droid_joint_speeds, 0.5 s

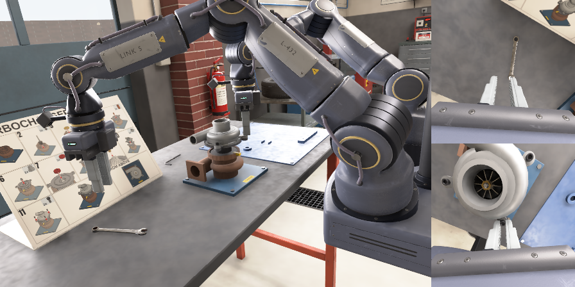R joints -9 50 46 89 132 -77 37, 427 49 136, 0 0 -100, 53 -85 -1, 9. L joints -5 45 -63 65 26 75 -21, 509 480 138, 0 -1 -100, 43 -90 1, 22. Torso joints 516. Base. Camera -55 775 394, 61 -73 -32, -78 -61 -10

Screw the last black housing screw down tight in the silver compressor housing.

[-0.09, -0.04, -0.14, -0.01, 0.10, 0.06, 0.70, 0.88, 0.00, 0.00, 0.00, 0.00, 0.00, 0.00, 0.00, 0.80, 0.000, 0.000, 0.000, 0.000]
